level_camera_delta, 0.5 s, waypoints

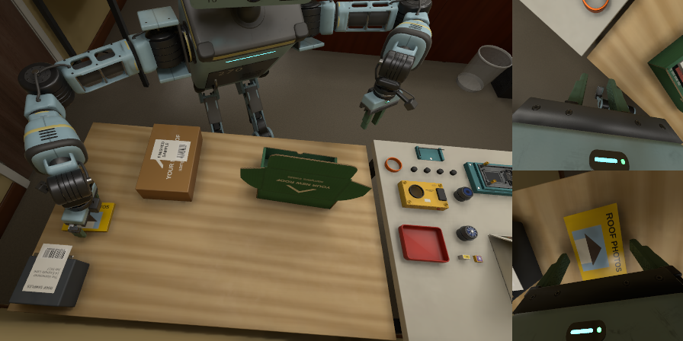R -459 778 257, -27 96 0, 1 1 100, 110. L 415 678 557, 6 99 -12, -90 0 -44, 36. Base. Camera 805, 5 88 47, 100 -5 0

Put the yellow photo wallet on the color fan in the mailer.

R496512500500500500472 L500500500 B500500500
